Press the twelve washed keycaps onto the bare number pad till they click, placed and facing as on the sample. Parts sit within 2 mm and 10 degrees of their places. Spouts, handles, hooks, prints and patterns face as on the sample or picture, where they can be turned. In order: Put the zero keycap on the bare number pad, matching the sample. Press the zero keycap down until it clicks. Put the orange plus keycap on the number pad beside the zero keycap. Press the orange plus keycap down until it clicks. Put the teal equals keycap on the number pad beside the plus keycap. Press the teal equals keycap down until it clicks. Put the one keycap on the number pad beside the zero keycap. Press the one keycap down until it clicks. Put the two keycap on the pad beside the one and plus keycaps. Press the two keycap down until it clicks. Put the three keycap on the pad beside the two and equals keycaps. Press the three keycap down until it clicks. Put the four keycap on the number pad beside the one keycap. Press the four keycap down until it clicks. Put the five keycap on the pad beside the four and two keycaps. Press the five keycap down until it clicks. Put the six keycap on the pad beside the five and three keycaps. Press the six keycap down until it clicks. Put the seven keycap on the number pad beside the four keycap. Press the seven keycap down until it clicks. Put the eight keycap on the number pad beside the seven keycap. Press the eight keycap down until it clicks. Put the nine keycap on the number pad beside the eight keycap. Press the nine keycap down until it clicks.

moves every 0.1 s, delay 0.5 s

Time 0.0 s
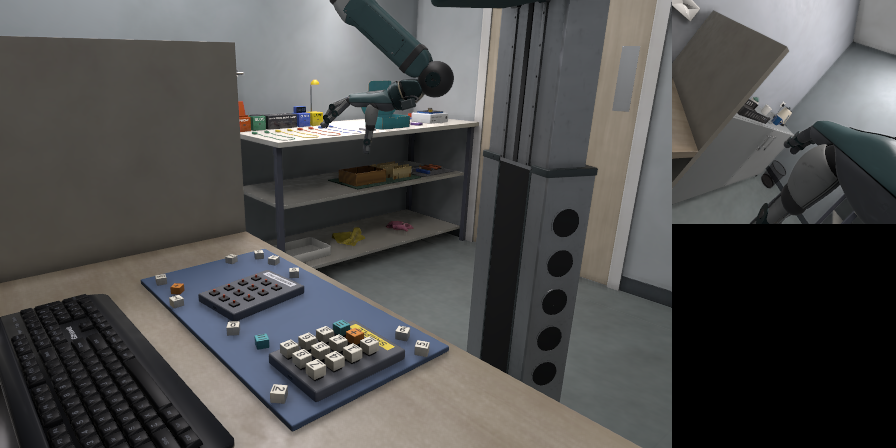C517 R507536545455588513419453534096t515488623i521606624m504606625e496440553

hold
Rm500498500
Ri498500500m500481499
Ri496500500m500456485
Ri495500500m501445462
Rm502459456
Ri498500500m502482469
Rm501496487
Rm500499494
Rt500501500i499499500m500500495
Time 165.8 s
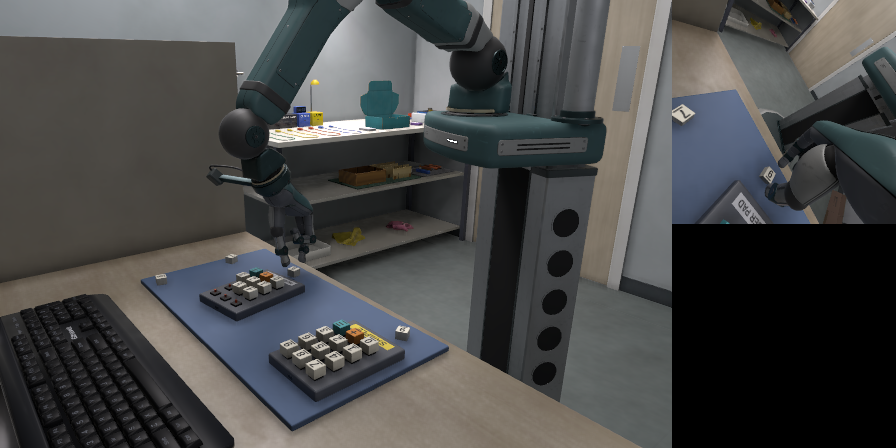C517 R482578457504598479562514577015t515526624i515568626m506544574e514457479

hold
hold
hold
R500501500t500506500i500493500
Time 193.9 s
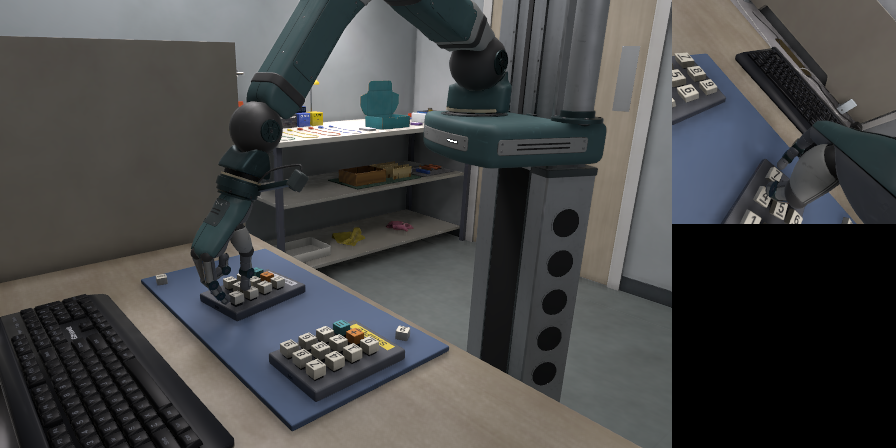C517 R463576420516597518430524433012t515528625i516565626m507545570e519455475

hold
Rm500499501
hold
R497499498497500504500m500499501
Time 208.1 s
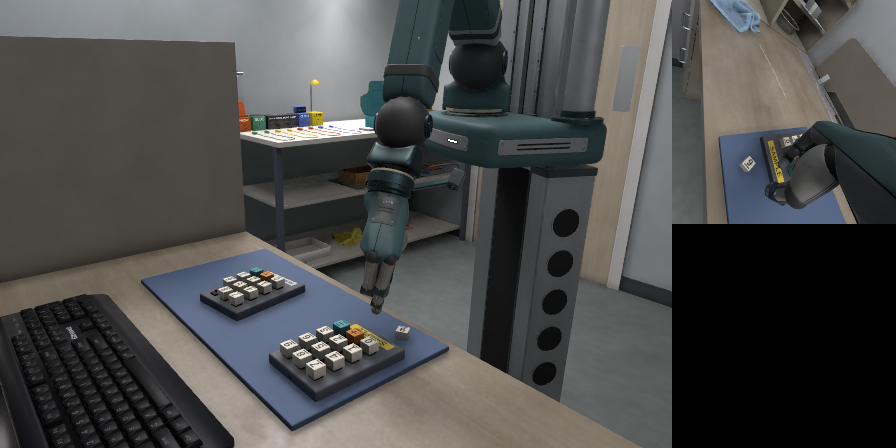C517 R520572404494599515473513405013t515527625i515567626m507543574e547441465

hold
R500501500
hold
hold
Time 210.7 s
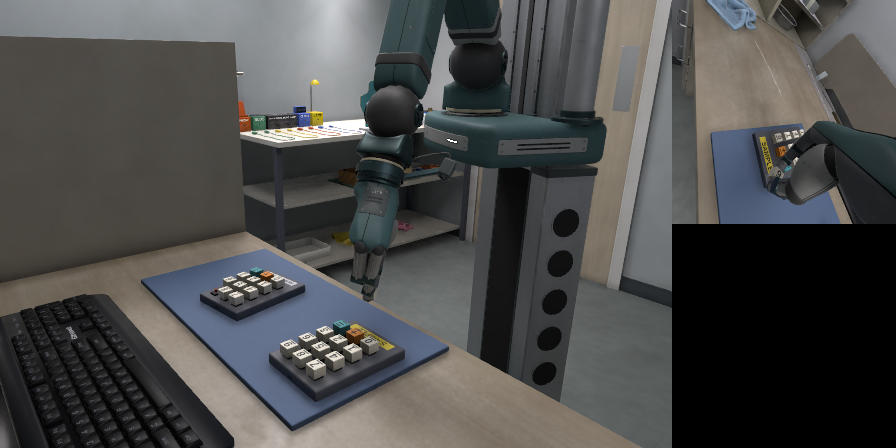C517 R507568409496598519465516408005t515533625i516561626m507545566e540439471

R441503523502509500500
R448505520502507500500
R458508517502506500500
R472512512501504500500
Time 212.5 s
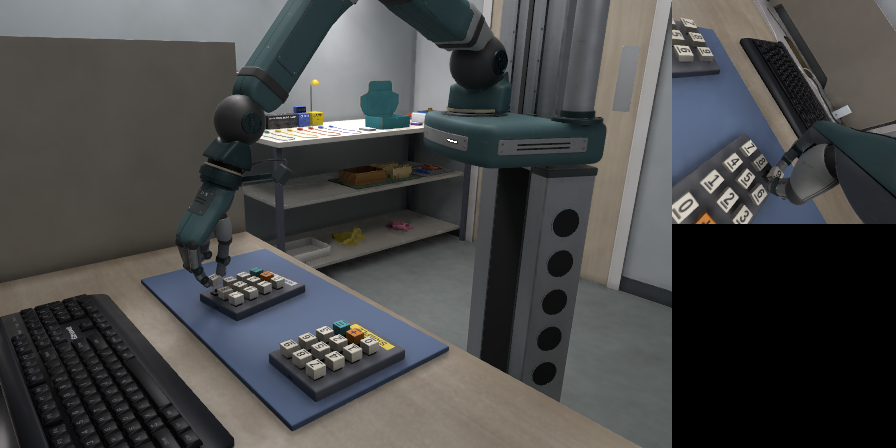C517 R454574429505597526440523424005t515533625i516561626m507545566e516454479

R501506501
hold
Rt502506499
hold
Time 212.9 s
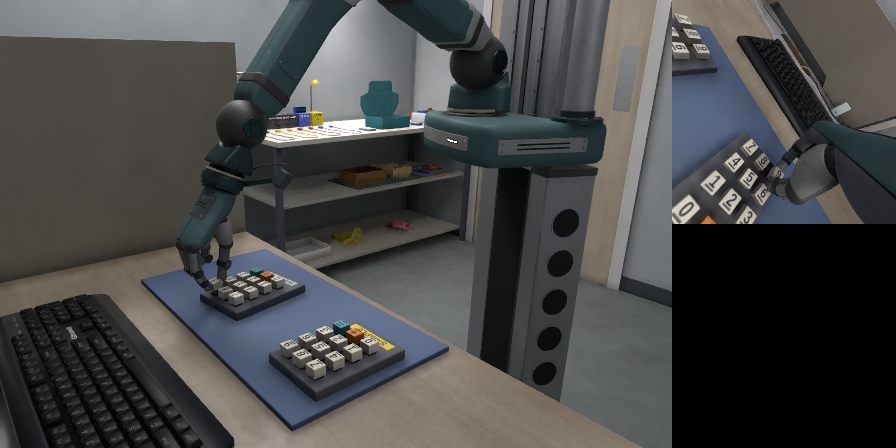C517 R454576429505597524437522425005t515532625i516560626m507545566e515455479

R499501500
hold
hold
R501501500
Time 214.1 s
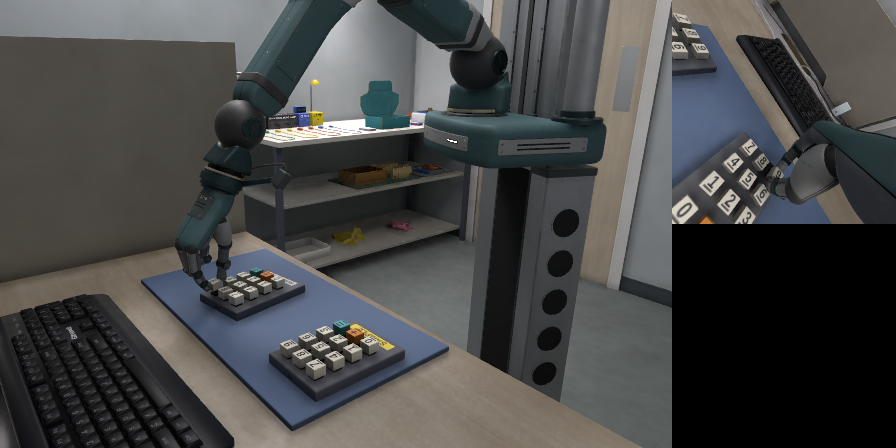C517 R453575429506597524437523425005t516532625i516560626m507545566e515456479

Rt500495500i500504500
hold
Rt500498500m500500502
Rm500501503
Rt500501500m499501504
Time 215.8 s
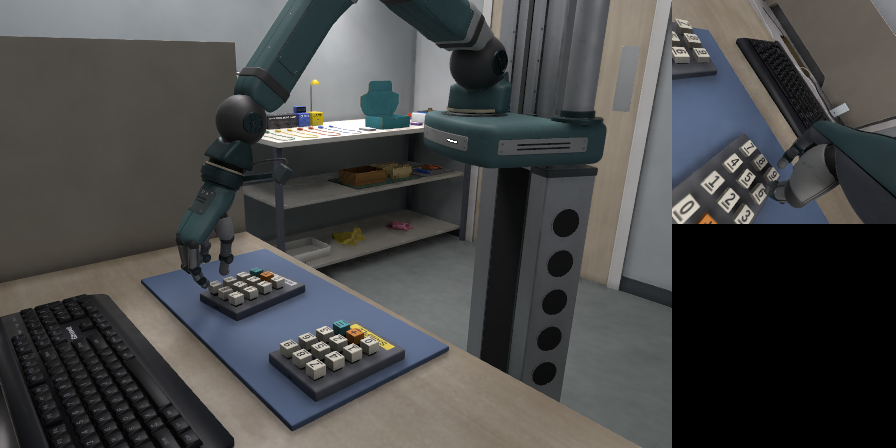C517 R454574429506597524437522425012t515528625i516565626m506544573e516454479

R492500493491503509500
R494504495493502507500
R497508498
R499511500
R500514501
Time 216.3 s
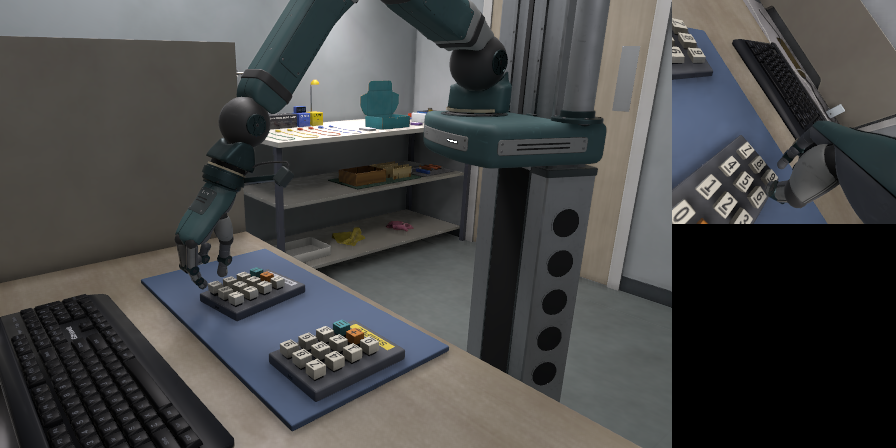C517 R452573428501598519435515426011t515528625i516565626m506543574e516453479

R500517502
R500518502500500500500t500502500
R501515501
R501509501t499503500
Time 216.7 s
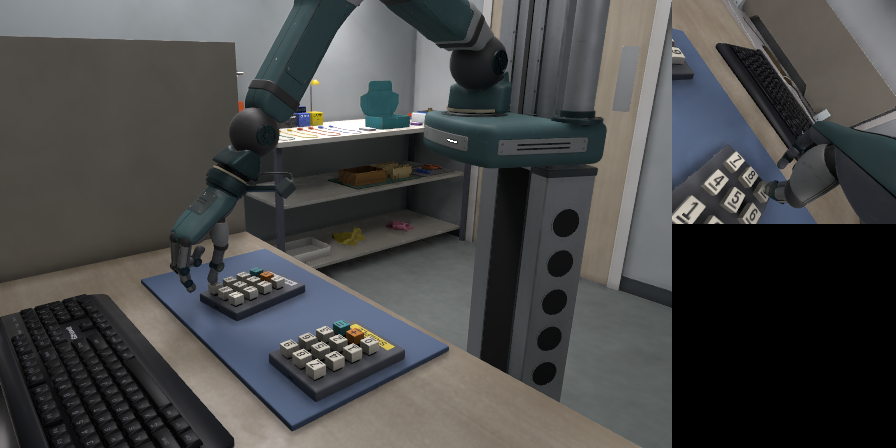C517 R450575426493599511432503427012t515527625i516565626m506543574e515455479

R501503501
R500496500
R500494500
R501495500
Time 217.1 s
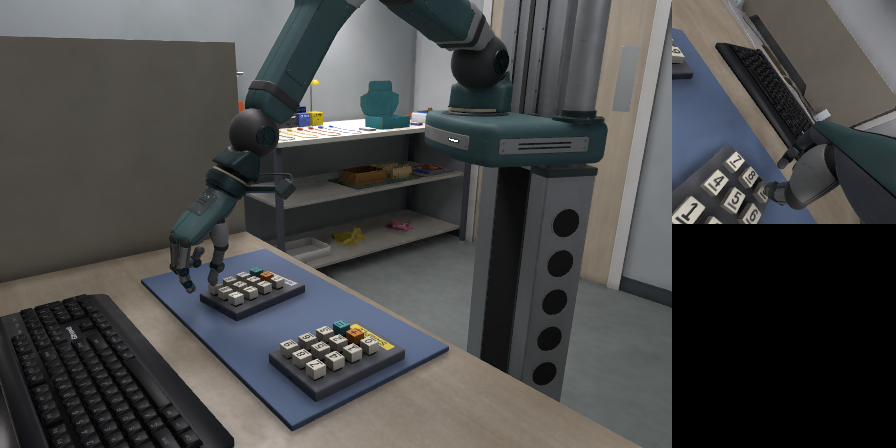C517 R450575426493599511432503427012t516527624i516565626m506543574e515455479

Rt500499500
hold
hold
R500498500
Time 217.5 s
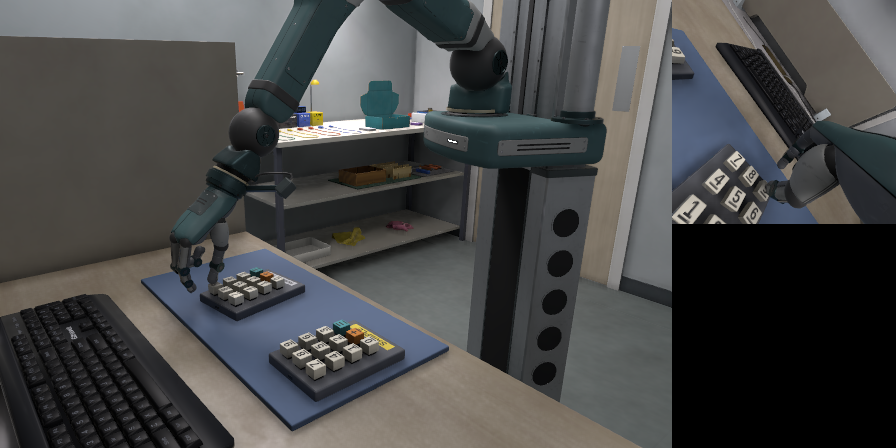C517 R450574426494599511432504427010t515530624i516565626m506543574e516453480

R500492502
R501483505499501500500
R505470516497504501500
R510460528495507502500
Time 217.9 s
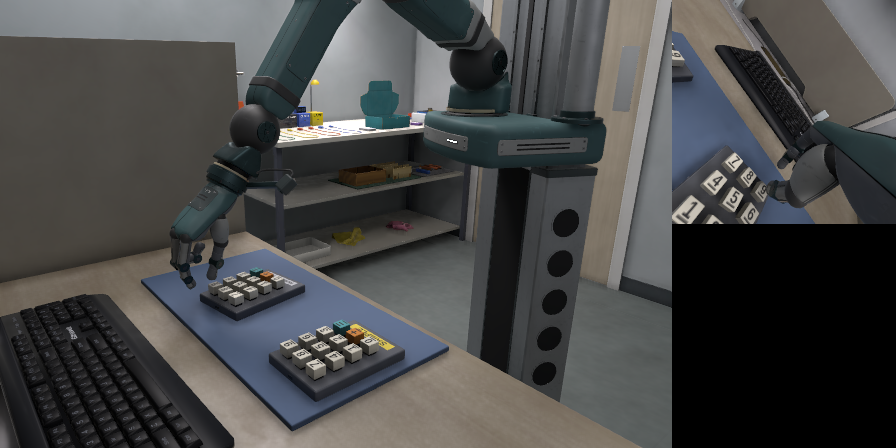C517 R450573426493599511432503427010t515529624i516565626m506543574e516453480

R513456537494509502500
R513459539494509502500
R510471531496507502500
R506484522497505501500
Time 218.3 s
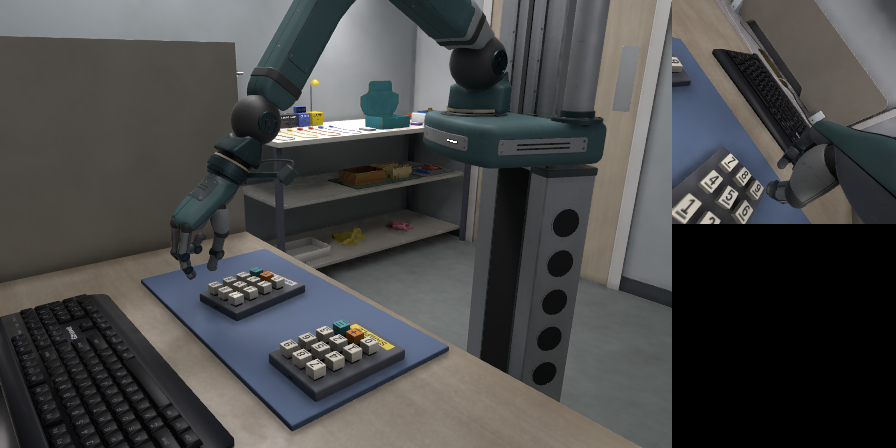C517 R450568427493599510431502427010t515529624i516565626m506543574e517450481

R503494511499503500500
hold
R499500501
R499500501
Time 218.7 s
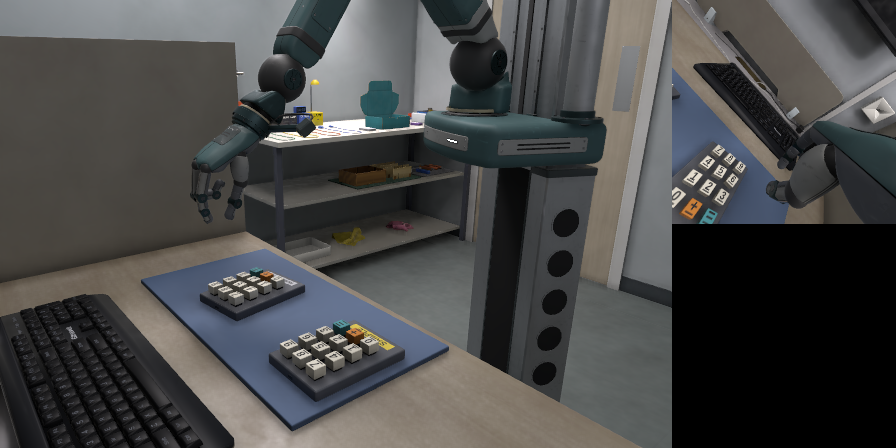C517 R455551442490599502423493437010t515529624i516565626m506543574e526434492

hold
hold
hold
hold
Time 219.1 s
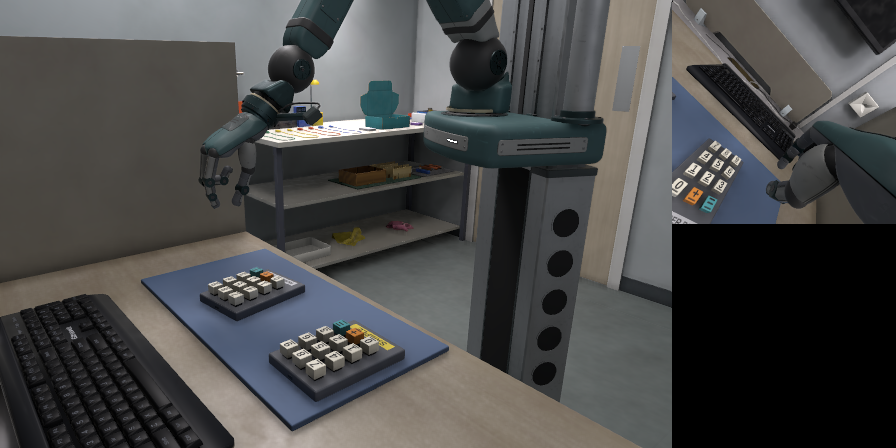C517 R457548445489599500421492439010t515529624i516565626m506543574e530429496

hold
hold
hold
hold
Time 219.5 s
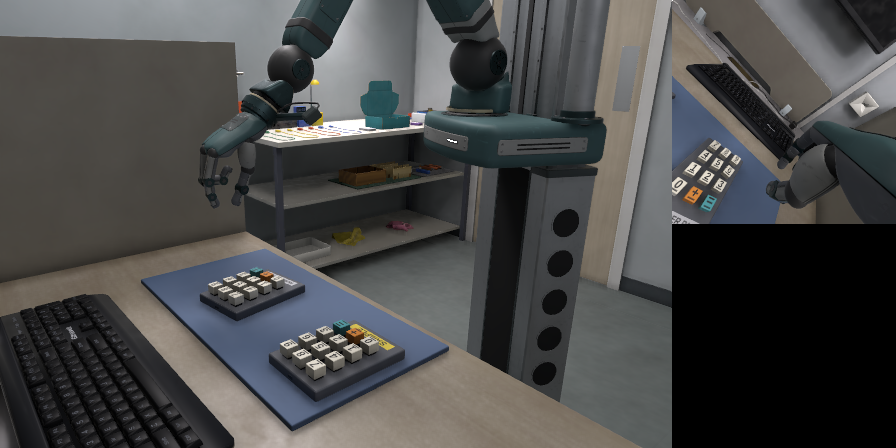C517 R457548446489599501421492439010t515529624i516565626m506543574e529429496

hold
hold
hold
hold
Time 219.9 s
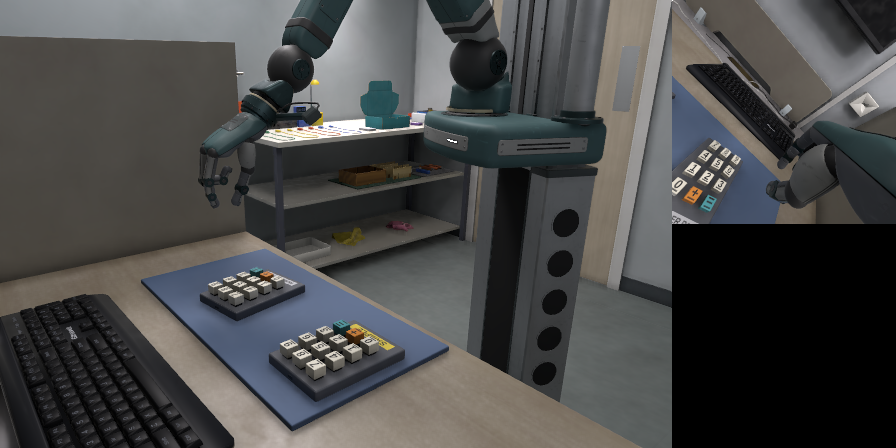C517 R457548446489599501421492439010t515529624i516565626m506543574e529429496

done
